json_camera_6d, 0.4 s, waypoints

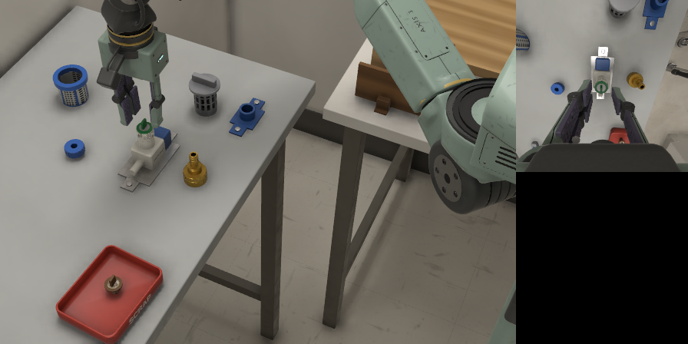R -177 -93 1232, 0 67 75, 92 29 -25, 33. Camera 1820, 0 -67 -75
{"arm": {"position": [-0.177, -0.093, 1.232], "rotation": [0.385, -0.688, 0.615, 0.923, 0.288, -0.255], "gripper": 0.033}}

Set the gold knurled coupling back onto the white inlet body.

{"arm": {"position": [-0.118, -0.077, 1.206], "rotation": [0.144, -0.740, 0.657, 0.990, 0.105, -0.099], "gripper": 0.056}}
